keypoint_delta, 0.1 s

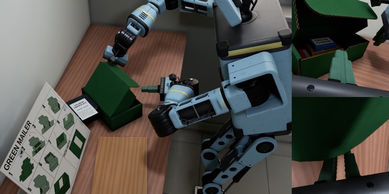R -170 1064 1374, -46 89 3, -89 -46 6, 14. L 9 1040 1208, -99 11 9, 9 -1 100, 0. Base. Camera 1982, 1 67 74, 100 -2 0

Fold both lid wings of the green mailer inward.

R491505514502499470502499462 L521488469508541500507541500 B500500500
